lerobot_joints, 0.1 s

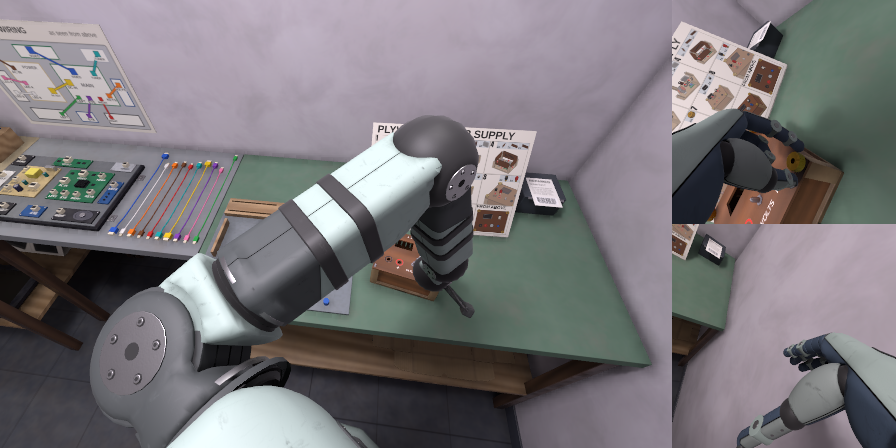R joints 166 -1 -85 100 -79 -37 -11, 332 -454 549, 0 0 -100, 100 0 0, 81, tips 13 -10 103, 18 89 104, 3 90 105, -11 90 102. L joints 112 -10 13 100 20 26 18, 531 115 95, 2 2 -100, -100 -7 -2, 2, tips 0 -29 104, 25 -50 106, 6 -37 61, -8 -35 55. Torso joints 837. Base. Head 43 52. Camera 109 50 764, 45 42 -79, 69 -73 0
{"right_j1.pos": 165.6, "right_j2.pos": -1.4, "right_j3.pos": -85.2, "right_j4.pos": 100.0, "right_j5.pos": -78.6, "right_j6.pos": -37.2, "right_j7.pos": -10.7, "right_grip.pos": 100, "right_thumb_x.pos": 12.5, "right_thumb_y.pos": -10.3, "right_thumb_z.pos": 103.3, "right_index_x.pos": 17.8, "right_index_y.pos": 89.0, "right_index_z.pos": 104.3, "right_middle_x.pos": 3.3, "right_middle_y.pos": 89.6, "right_middle_z.pos": 105.3, "right_ring_x.pos": -10.5, "right_ring_y.pos": 89.9, "right_ring_z.pos": 102.2, "left_j1.pos": 111.6, "left_j2.pos": -10.5, "left_j3.pos": 12.6, "left_j4.pos": 100.3, "left_j5.pos": 20.1, "left_j6.pos": 25.6, "left_j7.pos": 18.0, "left_grip.pos": 3, "left_thumb_x.pos": -0.1, "left_thumb_y.pos": -28.8, "left_thumb_z.pos": 104.4, "left_index_x.pos": 25.4, "left_index_y.pos": -50.0, "left_index_z.pos": 106.2, "left_middle_x.pos": 5.9, "left_middle_y.pos": -37.3, "left_middle_z.pos": 61.4, "left_ring_x.pos": -8.4, "left_ring_y.pos": -34.5, "left_ring_z.pos": 54.7, "t1.pos": 837.5, "forward.pos": 0.0, "left.pos": 0.0, "turn_left.pos": 0.0, "pan.pos": 43.3, "tilt.pos": 51.9}

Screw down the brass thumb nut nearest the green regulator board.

{"right_j1.pos": 165.7, "right_j2.pos": -1.3, "right_j3.pos": -85.3, "right_j4.pos": 100.0, "right_j5.pos": -78.7, "right_j6.pos": -37.3, "right_j7.pos": -10.8, "right_grip.pos": 100, "right_thumb_x.pos": 12.5, "right_thumb_y.pos": -10.3, "right_thumb_z.pos": 103.3, "right_index_x.pos": 17.8, "right_index_y.pos": 89.0, "right_index_z.pos": 104.3, "right_middle_x.pos": 3.3, "right_middle_y.pos": 89.6, "right_middle_z.pos": 105.3, "right_ring_x.pos": -10.6, "right_ring_y.pos": 89.9, "right_ring_z.pos": 102.2, "left_j1.pos": 111.6, "left_j2.pos": -10.5, "left_j3.pos": 12.6, "left_j4.pos": 100.4, "left_j5.pos": 20.2, "left_j6.pos": 25.7, "left_j7.pos": 18.0, "left_grip.pos": 13, "left_thumb_x.pos": 7.7, "left_thumb_y.pos": -22.3, "left_thumb_z.pos": 104.4, "left_index_x.pos": 18.2, "left_index_y.pos": -56.5, "left_index_z.pos": 106.2, "left_middle_x.pos": 5.9, "left_middle_y.pos": -37.3, "left_middle_z.pos": 61.5, "left_ring_x.pos": -8.4, "left_ring_y.pos": -34.5, "left_ring_z.pos": 54.0, "t1.pos": 837.5, "forward.pos": 0.0, "left.pos": 0.0, "turn_left.pos": 0.0, "pan.pos": 43.3, "tilt.pos": 51.9}
